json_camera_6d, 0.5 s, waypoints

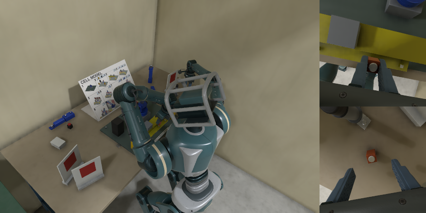R 231 -170 1684, -8 75 65, -24 -65 72, 68. L -3 90 1230, -32 59 74, 59 -49 65, 19. Base. Camera 1029, 9 -75 -65
{"right": {"position": [0.231, -0.170, 1.684], "rotation": [-0.967, 0.103, -0.235, -0.244, -0.651, 0.719], "gripper": 0.068}, "left": {"position": [-0.003, 0.090, 1.230], "rotation": [-0.743, -0.641, 0.192, 0.587, -0.486, 0.648], "gripper": 0.019}, "base": [0.000, 0.000, 0.000]}

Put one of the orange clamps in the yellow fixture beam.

{"right": {"position": [0.232, -0.170, 1.684], "rotation": [-0.967, 0.102, -0.235, -0.244, -0.651, 0.719], "gripper": 0.068}, "left": {"position": [-0.004, 0.094, 1.235], "rotation": [-0.742, -0.643, 0.188, 0.588, -0.491, 0.642], "gripper": 0.015}, "base": [0.000, 0.000, 0.000]}
